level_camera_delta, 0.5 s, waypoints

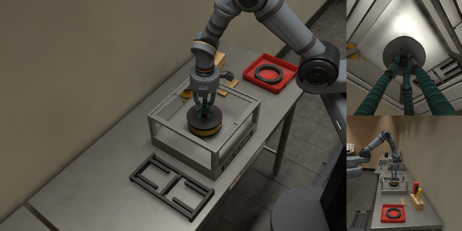R 52 944 917, -1 100 0, 78 1 -62, 27. Base. Camera 1087, -5 72 69, 100 7 0

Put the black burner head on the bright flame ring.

R500509499500500501488 B500500500
